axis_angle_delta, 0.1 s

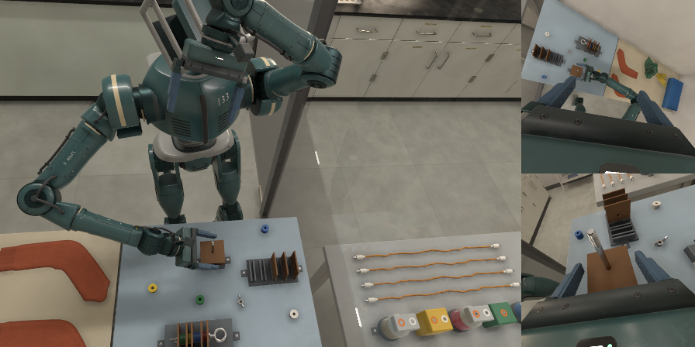R 426 -44 98, 17 82 -54, 98 -21 -1, 92. L 343 -48 654, 43 -35 -83, -13 -93 33, 110. Base. Camera 805 -149 1153, -49 27 -83, 32 94 12

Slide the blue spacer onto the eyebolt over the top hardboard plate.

right position: 0.0 0.3 3.3; rotation: -0.96 0.17 0.22 0.1
left position: 0.0 0.0 0.0
base: 0.0 0.0 0.0
